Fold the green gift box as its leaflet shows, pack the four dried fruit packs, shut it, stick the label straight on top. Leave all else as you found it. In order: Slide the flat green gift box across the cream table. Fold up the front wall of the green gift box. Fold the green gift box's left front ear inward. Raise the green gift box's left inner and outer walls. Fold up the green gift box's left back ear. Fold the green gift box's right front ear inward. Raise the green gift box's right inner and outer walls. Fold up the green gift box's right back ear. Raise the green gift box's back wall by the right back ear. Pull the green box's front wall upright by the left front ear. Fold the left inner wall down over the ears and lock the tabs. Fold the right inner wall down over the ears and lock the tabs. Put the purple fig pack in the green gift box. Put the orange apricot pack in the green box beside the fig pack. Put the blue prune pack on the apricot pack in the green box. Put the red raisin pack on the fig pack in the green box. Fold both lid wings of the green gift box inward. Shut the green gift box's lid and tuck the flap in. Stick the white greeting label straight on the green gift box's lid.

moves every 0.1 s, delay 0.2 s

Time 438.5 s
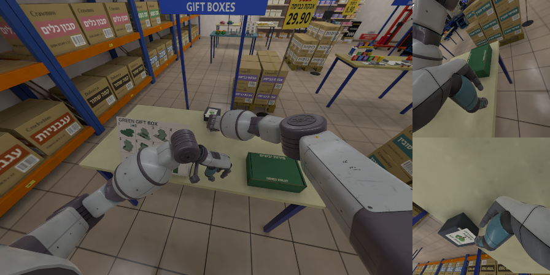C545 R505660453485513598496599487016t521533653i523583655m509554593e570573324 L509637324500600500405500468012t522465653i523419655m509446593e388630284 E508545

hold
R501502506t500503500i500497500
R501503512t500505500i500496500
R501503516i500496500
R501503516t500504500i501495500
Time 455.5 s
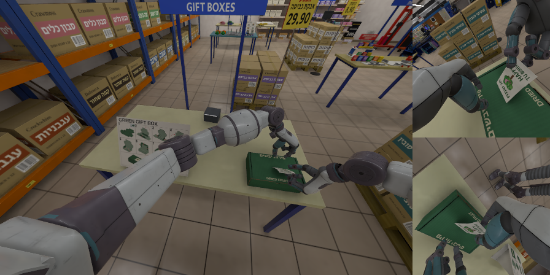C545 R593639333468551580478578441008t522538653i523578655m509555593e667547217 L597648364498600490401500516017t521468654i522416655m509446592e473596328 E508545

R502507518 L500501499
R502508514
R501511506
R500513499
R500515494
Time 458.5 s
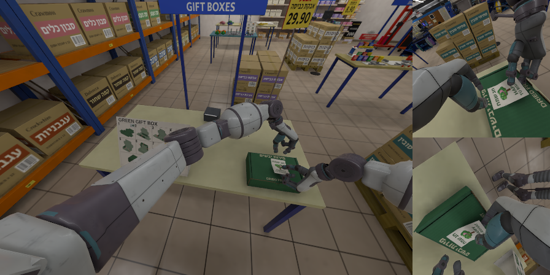C545 R594652339463551578481578440008t522538653i523578655m509555593e666550227 L598645368497598483401500516013t521465654i523419655m509446592e478590329 E508545

R500499500500502500500t499502500i500497500
R499499500500503500500t500504500i501495500
R499498500500504500500
R499498500500504500500t500504500i500501500
R500498500500503500500t500503500
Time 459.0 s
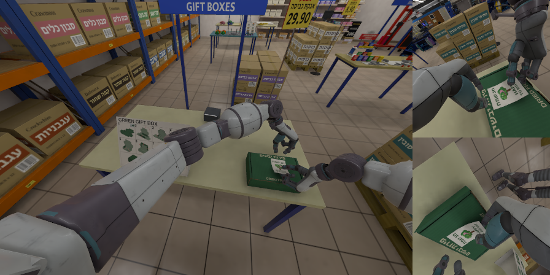C545 R594651339465551579480578440005t521539653i524576655m509555593e666550227 L598645368497598483401500516013t521465654i523419655m509446592e478590329 E508545

Rt500503500
R500499500t500503500
R500499500t500504500
R500498500
Rt500503500
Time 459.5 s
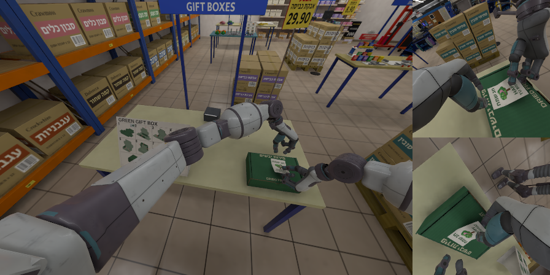C545 R594651339468551580478578441001t522544653i524576655m509555593e666550226 L598645368497598483401500516013t521465654i523419655m509446592e478590329 E508545

R500498499t500503500
R500498500t500503500
R500497501500499500500t500503500
R500496502500498500500t500502499i501496499e500496502
R500495503500498500500t501510496i502486496m500500497
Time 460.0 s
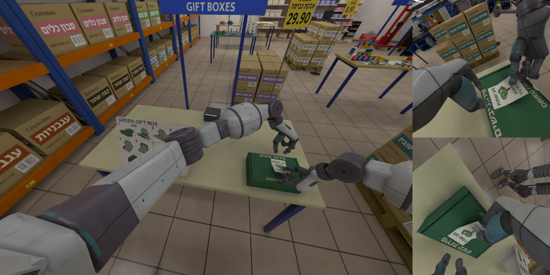C545 R594650339468551580478578441000t522549653i524577655m509555593e666550226 L598645368497598483401500516013t521465654i523419655m509446592e478590329 E508545

R500495503500498500500t502521491i504476491m500499496
R500496502500497500500t503526488i505473488
R500495503t503525488m500500496
R500494503500498500500t503525488m500500496 L500500500
R500495502500498500500m500500496
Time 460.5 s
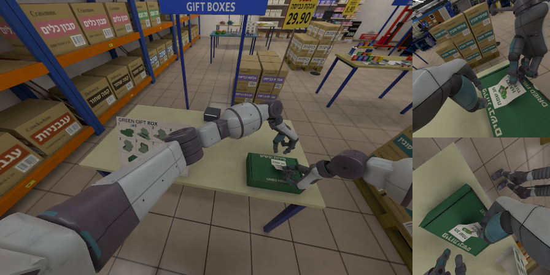C545 R594648340465551579480578440000t522554651i525570653m509554589e666548227 L598646368497598483401500516013t521465654i523419655m509446592e478590329 E508545

R500497501500498500500m500500496
Rm500500496
Rm500500496
hold
Ri505475489m500501497
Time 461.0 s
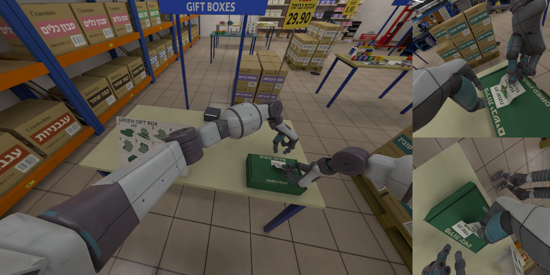C545 R594646341463551577482578440000t522555651i525570653m509554583e666548227 L598646368497598483401500516013t521465654i523419655m509446592e478590329 E508545

Rt501512495i502487495m500500499 L499502494
R499502498t500501500i500499500m500500501 L498507484e487501504
R499504496t500499500i500501500 L497512477e482499506
R499504495i500501500 L496513477500501500500e483496507
R499504496t500499500i500501500m500500501 L497513482e488499504
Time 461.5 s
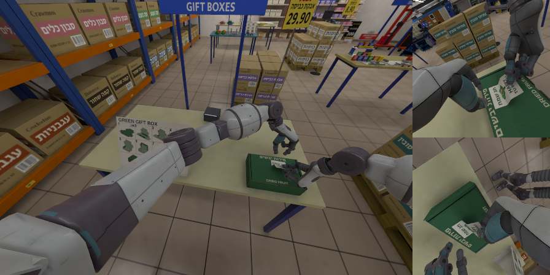C545 R594646341463551577482578440000t522555651i525570653m509554580e666548227 L598647365497598483401500516013t521465654i523419655m509446592e476591329 E508545

R499505496 L498515488
R499506497t500494500i499505500m500500501 L499515494
R500505497t500488501i499509500m500501504 L499513497
R499505497t499487502i498511501m500501505 L498511499
R499504497i498510501m500500505 L498510500
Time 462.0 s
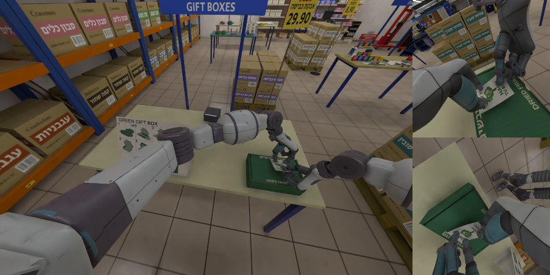C545 R593648339463551578482578440000t522552651i524573654m509554582e666549226 L596654357497598483401500517013t521465654i523419655m509446592e470591331 E508545

R499505497t500495501i499507501m499501504 L498510500
R500505497i499505500m499500503 L499510500
R499505495t500498500i499504501m500500503
R498502492i499502501
R498501488m500500502 Li500501500
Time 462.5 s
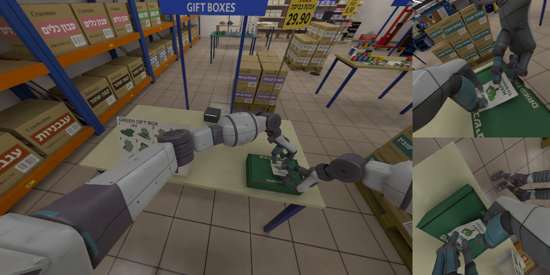C545 R593651338463551578482578440011t521539653i523585655m508555589e666549227 L596656357497599483401500517012t521464653i523419655m509446592e471593331 E508545

R497499486i499501500m500500502
R497498484i499501500
R497496482m500499502 Lt495501500i499499500
R496492478i499501500 Lt495503500
R496487474i499500499 Lt494504501i499498500
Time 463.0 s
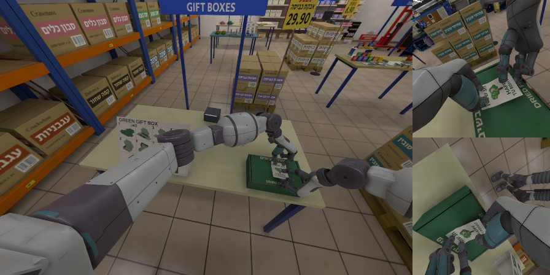C545 R592651333463551578482578440011t521538653i523584655m509555592e667549223 L596656357497598483401500517009t525463653i524421655m509446592e471593330 E508545

R497487478 L498509501t494505501
R499493489i500499499 Li499497500
Ri500499500 Lt495506501
Lt495507501
Ri499499500 L499509503500500500500t495508501
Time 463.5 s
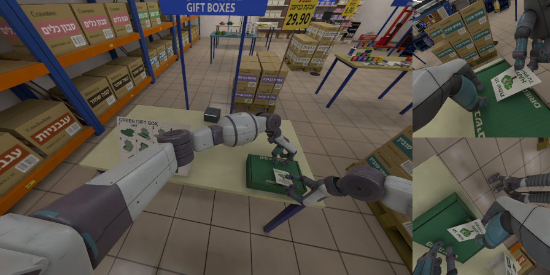C545 R590647323463551578482578440011t521538653i523584655m509554593e668548214 L596656357497598483401500517008t522461652i523420655m509446592e471593331 E508545

Li499499501
Ri500498500 Lt498501500i500501500
R501500502 Lt500495499i501505499m500500497
R501501503 L498509502t501490498i502510497m500501496
Lt500492498i501509498
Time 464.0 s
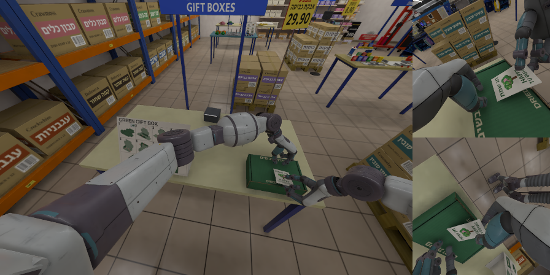C545 R590647323463551578482578440010t521538653i523583655m509554593e667548213 L596656357497599483401500517009t522462652i523420655m509446592e470593331 E508545

Li500504499m500500496
Lt497508502i498491502m500500503
Lt497510503m500500503
Ri499500500 Lt497511503i499493502m500500503
Lt497510502i499496501m500499502
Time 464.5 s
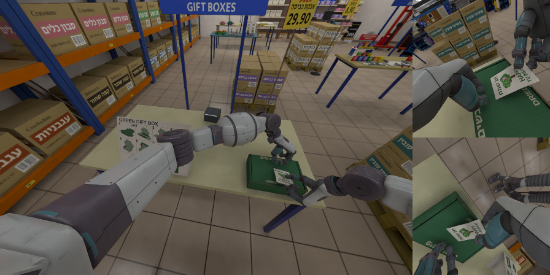C545 R590647324463551578482578440010t521538653i523581655m509554593e668548213 L595656357497599483401499517001t523458651i524426653m509446588e470593331 E508545

Lt497509502
Ri499500500 Lt497509502i500497501
R501499501 Lt497510502
R501495502
R501491503 L498508501t496511502i499498501
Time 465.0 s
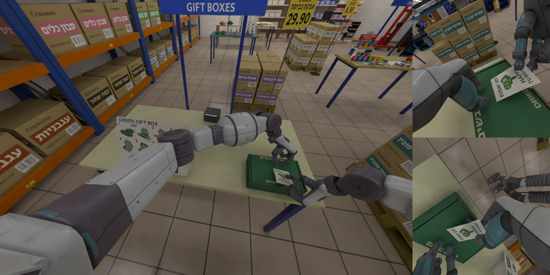C545 R590647324463551578482578440010t521538653i523582655m509554593e667548213 L596656357497599483401500517009t522462653i523419655m509445592e471593331 E508545

R501489504 L498502502t496512501
R501488505 L498495504
R501489508500498500500 L500487509t497510501e501485507
R502492511500497500500 L502479513500501500500t501500500i500501499e505473510
R504496514500496500500 L504476517t502493499e509465512
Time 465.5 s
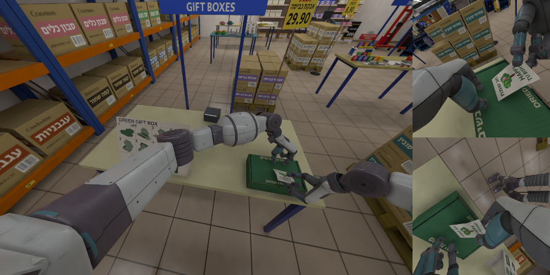C545 R590642324463551578482578440010t521538653i523582655m509554593e667547212 L595655357497599483401499517019t519471654i523418656m509445592e470592330 E508545

R504500516500496500500 L504480517499502500500t502492499i500501499e511471508
R504502517500496500500 L503487513t502494499
R504502517500496500500e499497517
R504502515500496500500e498498517
R503501514500496500500e499503511
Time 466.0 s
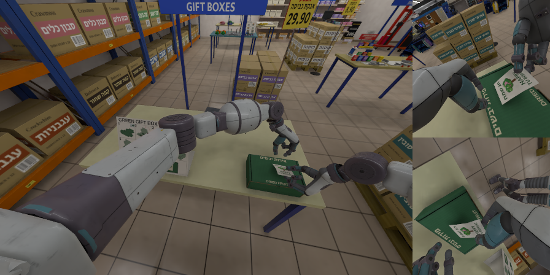C545 R592640331458551575486578439010t521538653i523582655m509554593e667547217 L597645364496598483402500519014t521466653i523419655m509445592e474579335 E508545

R502502509e498510508
R502502505e499508503
Ri500500499
hold
hold
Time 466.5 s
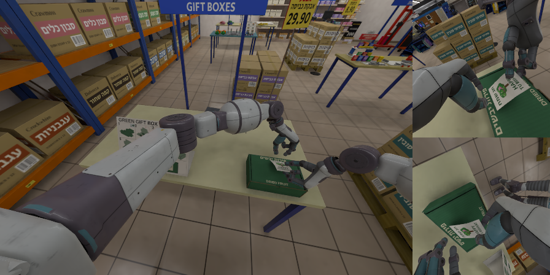C545 R593641337454551572489578438010t521538653i523582655m509554593e667549222 L597645364496598483402500519013t521465653i523419655m509445592e474580335 E508545

hold
hold
Ri499501501
R499501500500499500500
hold
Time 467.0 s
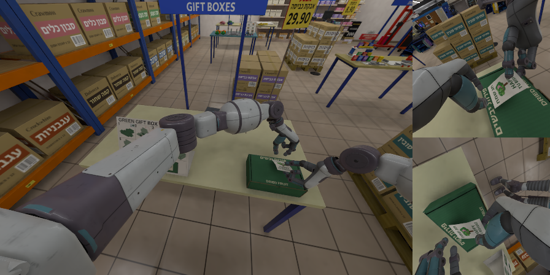C545 R593641337454551573489578438010t521538653i523582654m509554593e667549222 L597645365496598483402500519013t521465653i523419655m509445592e474579335 E508545

hold
hold
Ri500499500
hold
hold
